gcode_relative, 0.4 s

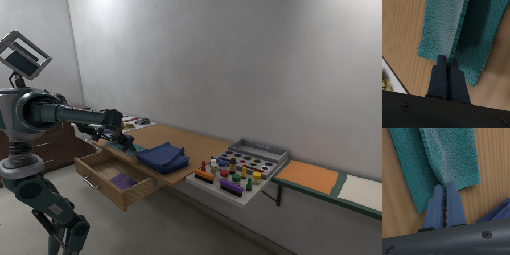R 530 -168 861, 65 21 -73, 74 1 67, 4. L 525 189 856, 78 -13 -61, -62 0 -79, 3. Base. Camera -166 -1341 1403, 71 64 -29, 67 -75 -1

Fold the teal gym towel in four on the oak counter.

T1 G91 G1 X-6.4 Y0.2 Z-8.2 A0.0 B0.0 C0.0 S0.0
T2 G91 G1 X-6.3 Y-0.3 Z-8.9 A-0.1 B0.5 C0.0 S4.4
